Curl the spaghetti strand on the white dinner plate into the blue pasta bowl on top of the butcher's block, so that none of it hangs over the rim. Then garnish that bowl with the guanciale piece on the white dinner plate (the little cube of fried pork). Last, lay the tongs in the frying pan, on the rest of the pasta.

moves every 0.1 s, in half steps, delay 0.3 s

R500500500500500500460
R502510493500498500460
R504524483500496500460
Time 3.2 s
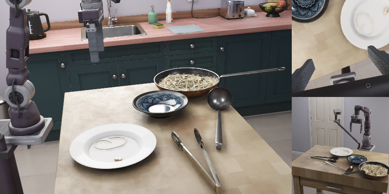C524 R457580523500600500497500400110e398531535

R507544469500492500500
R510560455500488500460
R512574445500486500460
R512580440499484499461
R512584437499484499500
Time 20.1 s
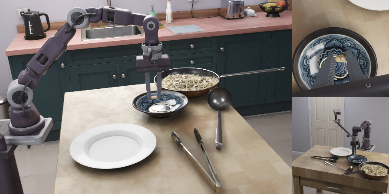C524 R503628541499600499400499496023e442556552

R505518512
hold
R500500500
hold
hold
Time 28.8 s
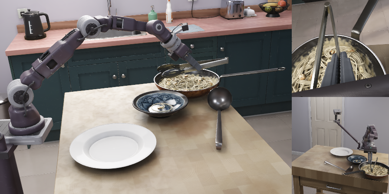C524 R550622597564572525538498408004e447567562

R501508504
hold
hold
R501510499
R501520499
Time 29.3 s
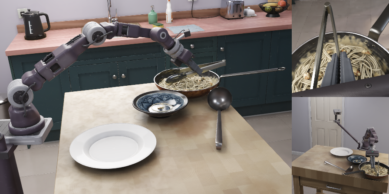C524 R551627601563572530545499411004e450570562

R501524499
R499522499500498500522
R499514499
hold
R500502500
hold
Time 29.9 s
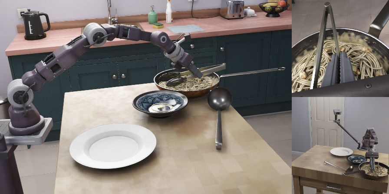C524 R551632601563572531545499411004e451571562

hold
hold
hold
hold
hold
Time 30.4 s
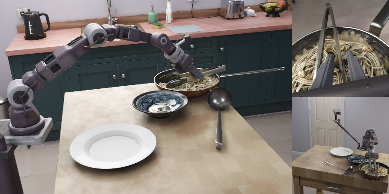C524 R551632601562572531545499411026e451572562

R497482497
R492462497500500500540
R482440492500500500540
R467428487501500501540
R451424480501500501540
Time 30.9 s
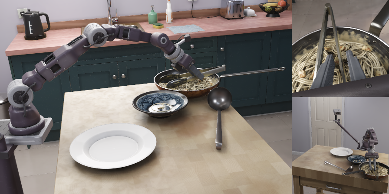C524 R551630600563572531545499411026e450570561

R439426475499500501540
R435434473499500501536
R440444476
R453458481
R468472489
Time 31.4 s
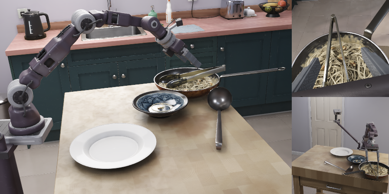C524 R539611596562572531545499411105e437553556

R483486494
hold
hold
hold
hold
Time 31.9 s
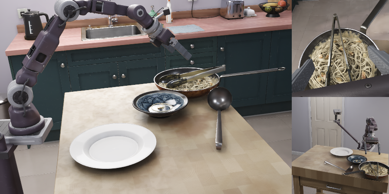C524 R530603592562572531545499411110e430546553

hold
hold
hold
hold
hold
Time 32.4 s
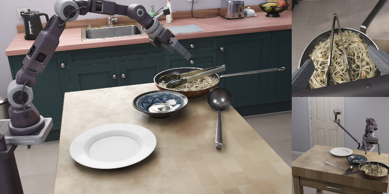C524 R530603592562572531545499411110e430546553

hold
hold
hold
hold
hold
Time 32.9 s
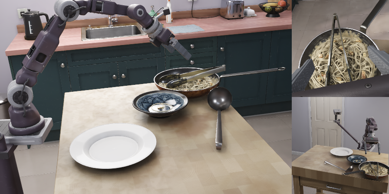C524 R530603592562572531545499411110e430546553

done
